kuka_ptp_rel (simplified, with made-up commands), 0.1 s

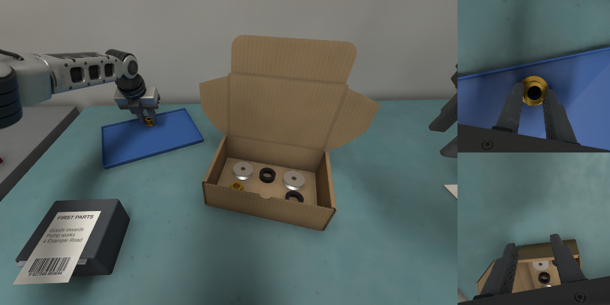R joints 113 56 -89 110 -80 98 -33, 426 -237 223, 17 -1 -99, -98 3 -17, 41. L joints 93 38 -114 45 102 -59 21, 641 401 24, 30 7 -95, 23 -97 0, 25. Torso joints 309. Base. Head 12 42. Camera 122 18 409, 73 16 -67, 21 -98 0

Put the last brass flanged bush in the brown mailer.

L: PTP_REL {A1 0.58, A2 0.21, A3 0.13, A4 0.38, A5 -0.19, A6 -0.55, A7 0.14}
L: GRIP(0.0)
